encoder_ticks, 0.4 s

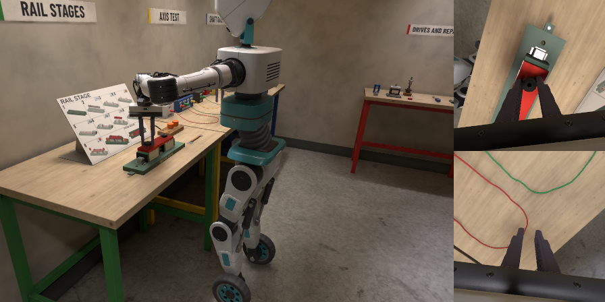R joints 97 78 -101 107 90 -86 -101, 405 -415 122, 0 0 -100, -77 -64 0, 22. L joints 70 83 -78 126 84 -85 -10, 340 356 96, 0 0 -100, 80 60 0, 29. Torso joints 393. Base. Camera -499 1332 588, 40 -83 -38, -89 -45 5
3152,2937,899,3264,3075,1072,901,22,2844,2990,1166,3478,3000,1079,1933,29,393,0,0,2048

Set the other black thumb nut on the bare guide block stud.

3152,2936,899,3265,3075,1072,902,22,2890,2993,1114,3476,3003,1087,1369,19,393,0,0,2048
